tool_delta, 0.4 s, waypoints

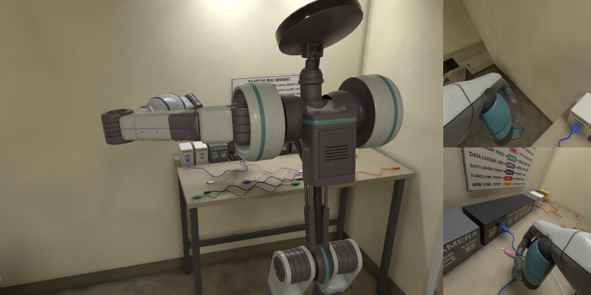R 73 751 1782, -14 97 21, 85 1 53, 0, tips 24 47 133, 28 66 135, 9 55 79. L -261 600 1660, 0 97 26, 100 1 -6, 11, tips 24 -36 133, 26 -81 135, 9 -55 92. Base. Camera 817, -1 36 93, 100 2 0

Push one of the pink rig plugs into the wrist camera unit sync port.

R536472516490501536501t501506497i501494496m500500500 L500500500499501500501t500500500i500500500m500500500 B500500500
